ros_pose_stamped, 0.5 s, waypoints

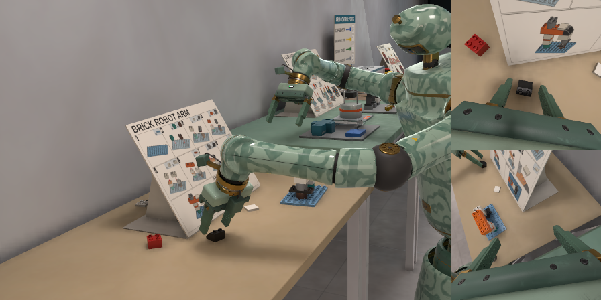R 534 -225 942, 41 40 -82, 70 -71 0, 109. L 752 257 796, 31 -37 -87, -77 -64 0, 54. Base. Camera 708 1354 1230, 1 -97 -23, -100 0 -5
right_pose: {position: {x: 0.5340, y: -0.2248, z: 0.9423}, orientation: {x: -0.883, y: -0.361, z: -0.278, w: 0.115}}
right_gripper: {position: 0.1093}
left_pose: {position: {x: 0.7516, y: 0.2573, z: 0.7959}, orientation: {x: 0.875, y: -0.413, z: 0.228, w: 0.106}}
left_gripper: {position: 0.0543}
base: {forward: 0.0000, left: 0.0000, turn_left: 0.000}

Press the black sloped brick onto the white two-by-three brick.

right_pose: {position: {x: 0.5336, y: -0.2246, z: 0.9422}, orientation: {x: -0.883, y: -0.361, z: -0.278, w: 0.115}}
left_pose: {position: {x: 0.7513, y: 0.2576, z: 0.7829}, orientation: {x: 0.875, y: -0.413, z: 0.229, w: 0.105}}
base: {forward: 0.0000, left: -0.0002, turn_left: 0.000}
